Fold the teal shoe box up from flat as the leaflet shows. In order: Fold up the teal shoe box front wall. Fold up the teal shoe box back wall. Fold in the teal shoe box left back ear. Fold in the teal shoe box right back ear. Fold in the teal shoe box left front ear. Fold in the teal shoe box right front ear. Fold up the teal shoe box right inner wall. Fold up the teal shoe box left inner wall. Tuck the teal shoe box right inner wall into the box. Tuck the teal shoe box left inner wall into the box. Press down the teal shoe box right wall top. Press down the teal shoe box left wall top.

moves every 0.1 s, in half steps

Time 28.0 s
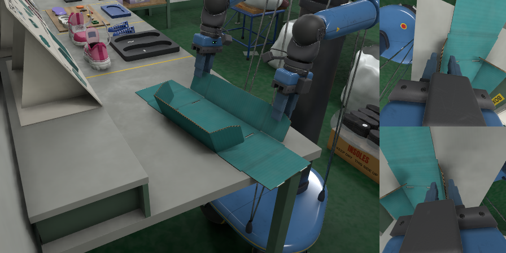C534 R509630507483598486573522564019e555565587 L560630443483598486421478443021e636561495

L496514497501494502472
R500502500 L500502500
hold
R498502496504482500500 L495504498497518495500
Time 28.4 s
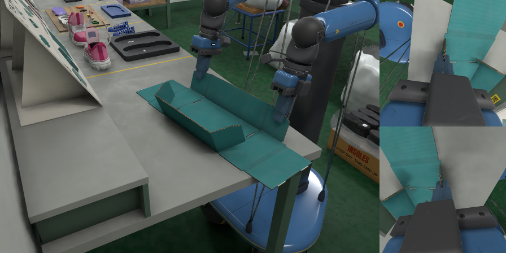C534 R508630507482597485573523564003e554566587 L559630443481597485421476443003e636561495

R485498483510452506500 L481498489493548490500
R478494473513434509500 L468496485489566487500
R478494469515428508500 L463496485488572488500
R483496466514426511500 L464496491486574489500
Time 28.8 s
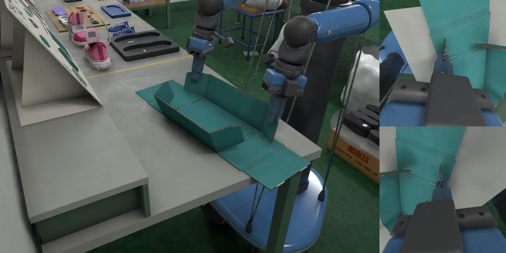C534 R504629501483598486533519592002e552568581 L553629440482597486403481489002e631564491

R491496469512426512500 L468496498486574489500
R498496470512426512500 L470496503486572489500
R500498469512426512500 L470498508486572489500
R505498469512428512500 L473498513486574489500
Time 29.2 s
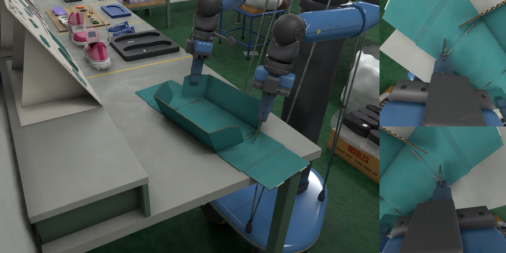C534 R503628495483598486477510597002e549569576 L547628441483598486411490544002e627566486

R510498471512428512500 L475500517486574489500
R514500473512428512500 L476500519487572491500
R516500474512428512500 L479502521488572490500
R520502477512428512500 L481502525487572491500
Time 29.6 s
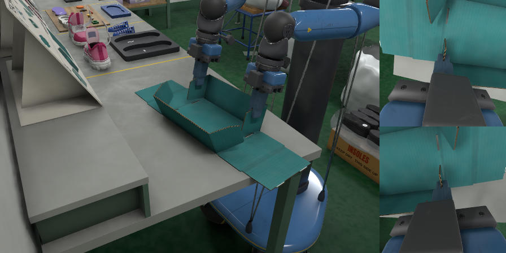C534 R506628490482598486430497571002e546569572 L542628445483598486447503585002e626566483

R523502480512428510500 L485502528487572491500
R527504482512426510500 L489504528488572490500
R528504484513426509500 L493504530488572490500
R523504489511440508500 L495504527489560492500
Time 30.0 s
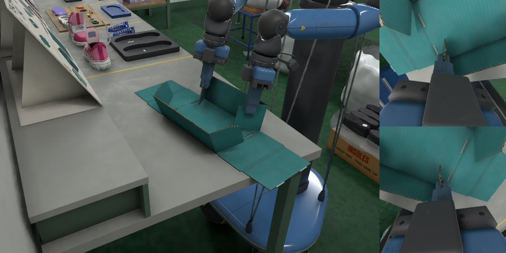C534 R511628487483597486404486523002e545569571 L540628451483597486499514599002e627567480

R517504494507462505500 L497504517493538495500
R503502496500498500540 L499502503500502500540
R487498500493540495540 L498500487507462505540
R478498504488564490540 L501498475512438510540
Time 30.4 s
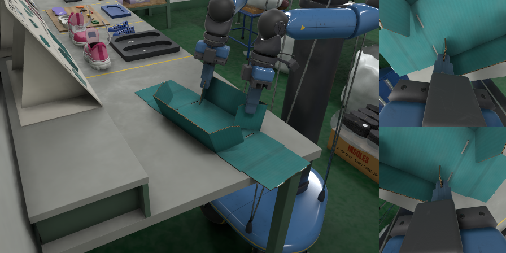C534 R511628487482597486406488532006e545569571 L540628450483597486490513599002e627566480

R474498511488568488540 L506498471514430511540
R475494521489560492532 L515496472511438508538
R481488534491546495500 L530488474507454505500
R493470539493542495500 L537470484507458505500
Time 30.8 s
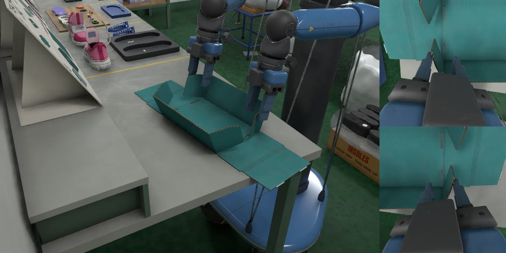C534 R506626492483597486427497568045e547569574 L545626444483598486450503586045e627566484

R508444534492548493500 L535444498508454507500
R504444527495540494490 L521444505507460505490
R485468519 L497468504504478503500
R452490519504498496477 L465490502503496496476
